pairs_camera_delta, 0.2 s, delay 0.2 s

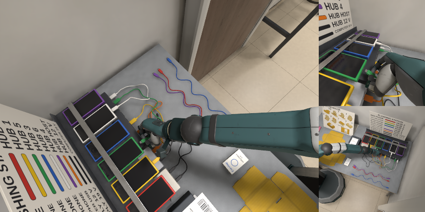R -52 128 607, -32 68 66, -58 -69 42, 0, tips 17 36 106, 18 58 108, 7 45 62. Base. Camera 719, -5 -31 -95

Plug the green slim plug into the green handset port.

position x=+0 y=+0 z=+0 rotation rx=+0.1 ry=+0.0 rz=+0.0 grip=-1 thumb thumb_x=+3 thumb_y=+8 thumb_z=-4 index index_x=+2 index_y=-7 index_z=-3 middle middle_x=+0 middle_y=+0 middle_z=+0
